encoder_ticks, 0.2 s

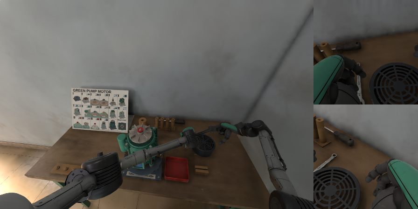R joints 36 17 10 55 49 -72 -31, 588 -293 88, -11 42 -90, 97 26 1, 44, tips 15 6 125, 15 87 126, 6 43 74, -10 40 66, -22 39 59. L joints 49 -3 -71 62 6 -56 95, 550 -159 89, 11 -42 -90, -97 -26 0, 45, tips 15 -6 125, 15 -88 126, 7 -44 75, -10 -40 66, -22 -39 60. Torso joints 336. Base. Camera 108 10 649, 81 9 -58, 11 -99 0
2455,2239,2162,2669,2603,1233,1698,44,15,6,125,15,87,126,6,43,74,-10,40,66,-22,39,59,2605,2012,1245,2753,2122,1406,3131,45,15,-6,125,15,-88,126,7,-44,75,-10,-40,66,-22,-39,60,336,0,0,2048

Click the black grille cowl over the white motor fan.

2473,2236,2164,2592,2612,1272,1646,44,15,6,125,15,87,126,6,43,74,-10,40,65,-21,39,59,2618,2013,1193,2705,2139,1458,3166,45,15,-6,125,15,-87,125,7,-44,75,-10,-40,66,-21,-39,59,336,0,0,2048
